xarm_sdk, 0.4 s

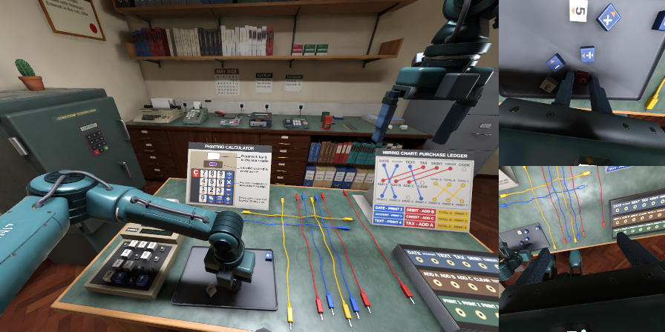R 463 -295 1197, 0 0 -100, 0 -100 0, 110. L 338 66 827, 0 0 -100, -16 -99 0, 27. Base. Camera 119 6 1317, 86 6 -51, 7 -100 0
right.set_servo_cartesian([462.6, -295.2, 1197.2, -179.9, 0.0, -0.1])
right.set_gripper_position(850)
left.set_servo_cartesian([337.8, 66.0, 827.4, 179.7, -0.2, -9.4])
left.set_gripper_position(208)
base.move(0.0, 0.0, 0.0)

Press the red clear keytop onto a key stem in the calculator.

right.set_servo_cartesian([462.5, -295.1, 1197.0, -179.9, 0.0, -0.1])
left.set_servo_cartesian([338.1, 65.9, 826.7, 179.7, -0.2, -9.4])
left.set_gripper_position(87)
